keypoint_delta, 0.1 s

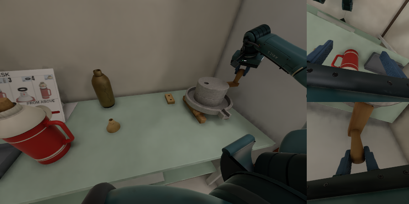R 488 221 551, 39 86 34, -66 0 75, 28. L -342 134 13, -1 100 0, -91 0 -41, 110. Base. Head -24 38. Camera 1259, 0 62 79, 100 0 0

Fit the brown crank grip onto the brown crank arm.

R500500500517500481483500520 L511517522531500523461499493 B500500500
